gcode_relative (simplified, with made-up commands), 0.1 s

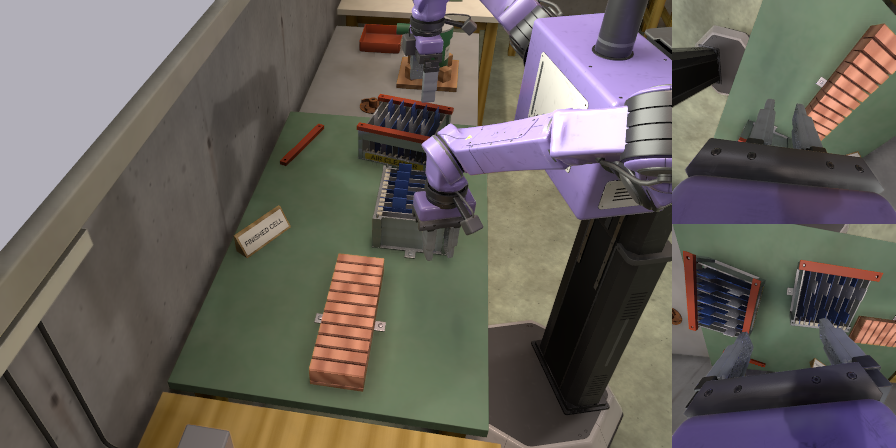R 321 -239 292, 0 0 -100, 0 100 0, 94. L 385 169 188, 0 0 -100, 100 3 0, 27. Base. Camera 656 916 944, -9 -74 -66, -99 14 -2

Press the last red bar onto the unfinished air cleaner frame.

T1 G91 G1 X2.7 Y-2.6 Z-1.6 A0.0 B0.0 C-1.0 S94.0
